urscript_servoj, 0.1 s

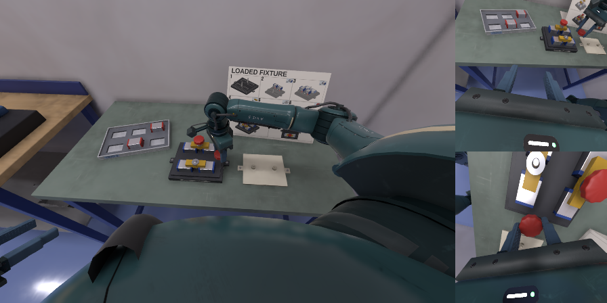R joints 58 39 -69 98 -114 93 -38, 460 -181 93, 0 -1 -100, 100 2 0, 43. L joints -37 49 31 136 -96 53 -30, 359 278 201, 61 -56 -56, -67 -74 0, 54. Torso joints 486. Base. Head -26 50. Camera 99 -34 570, 58 -28 -76, -44 -90 0
servoj([1.0168, 0.6839, -1.2055, 1.7071, -1.9880, 1.6261, -0.6611]) # right
rq_move(156) # right
servoj([-0.6424, 0.8583, 0.5494, 2.3706, -1.6775, 0.9251, -0.5178]) # left
rq_move(130) # left
set_torso([0.486])
set_base([0.000, 0.000, 0.0000])
set_head([-0.4571, 0.8692])

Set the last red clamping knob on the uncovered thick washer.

servoj([1.0568, 0.5989, -1.2327, 1.6564, -1.9846, 1.6349, -0.7833]) # right
rq_move(185) # right
servoj([-0.6424, 0.8580, 0.5495, 2.3699, -1.6762, 0.9251, -0.5193]) # left
set_base([0.000, 0.000, -0.0002])
set_head([-0.4560, 0.8688])
